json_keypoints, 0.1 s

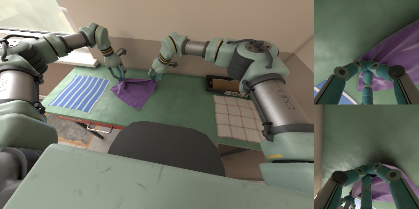R 588 118 796, 13 37 -92, -99 5 -12, 0, tips 0 -5 147, 8 1 147, -7 3 145. L 567 324 790, -1 -18 -98, 0 -98 18, 0, tips 0 8 147, 4 -1 146, -10 -4 145. Base. Head 10 56. Camera 97 14 1243, 55 9 -83, 17 -99 0
{"right": {"points": [572.1, 74.4, 906.2, 597.9, 117.9, 796.9, 578.1, 118.9, 794.4], "thumb": [0.0, -5.1, 147.2], "index": [7.9, 1.2, 146.9], "middle": [-6.9, 3.2, 145.0]}, "left": {"points": [567.7, 345.6, 908.2, 566.6, 314.2, 791.9, 566.7, 333.8, 788.3], "thumb": [0.0, 7.6, 146.5], "index": [3.6, -1.4, 146.4], "middle": [-10.4, -3.8, 145.3]}, "base": [0.0, 0.0, 0.000], "head": [0.173, 0.976]}

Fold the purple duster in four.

{"right": {"points": [581.0, 74.1, 899.0, 629.1, 116.5, 792.6, 565.6, 119.8, 784.5], "thumb": [0.0, 25.3, 123.1], "index": [-29.4, -16.6, 111.9], "middle": [26.7, -15.8, 114.1]}, "left": {"points": [575.3, 345.2, 901.8, 574.7, 294.2, 789.1, 574.9, 353.5, 778.3], "thumb": [0.0, -21.8, 124.9], "index": [-30.3, 17.3, 111.0], "middle": [24.2, 13.6, 115.5]}, "base": [0.2, -0.1, 0.000]}
